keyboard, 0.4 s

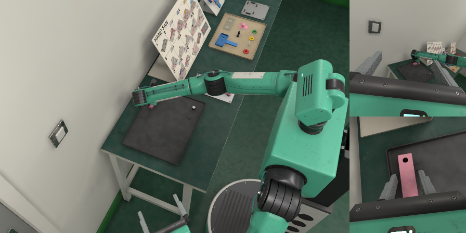R -94 1496 1083, 28 78 56, 90 -1 -43, 47. L -39 1051 340, -41 7 91, 90 -13 41, 110. Base. Camera 1526, 1 84 54, 100 -1 0

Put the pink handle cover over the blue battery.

R> f3
